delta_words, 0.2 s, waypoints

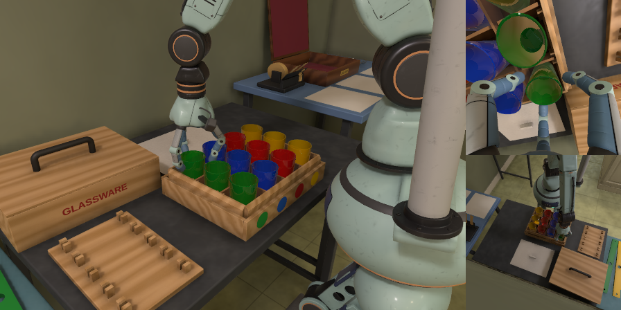R -81 382 718, 0 100 1, -100 0 0, 69, tips 0 -42 146, 37 22 146, -37 21 147. Base. Camera 482, 1 46 89, 100 -3 0

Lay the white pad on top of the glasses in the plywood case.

R up 15 open 2t500499500i500500500m499501500
